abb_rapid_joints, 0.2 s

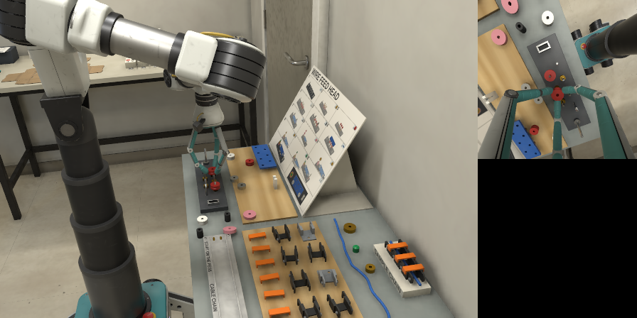R joints 74 22 -115 125 60 -75 -16, 340 27 62, -1 0 -100, -59 81 0, 21, tips 0 -17 199, 15 8 199, -15 9 199. Torso joints 485. Camera 279 -1098 715, 11 87 -49, 99 -15 -5
MoveAbsJ [74.4,22.3,-114.7,125.4,59.9,-75.2,-15.7], vmax, fine, tool0;
g_MoveTo 21.2;
Set_thumb [0.0,-16.7,198.6];
Set_index [15.2,8.3,199.2];
Set_middle [-14.6,8.7,199.0];
Set_torso [484.7];

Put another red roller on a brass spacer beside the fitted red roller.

MoveAbsJ [73.9,22.2,-115.0,124.9,59.4,-74.9,-15.9], vmax, fine, tool0;
g_MoveTo 6.4;
Set_thumb [0.0,-4.9,194.9];
Set_index [-1.3,-2.2,192.1];
Set_middle [2.2,-1.2,191.9];
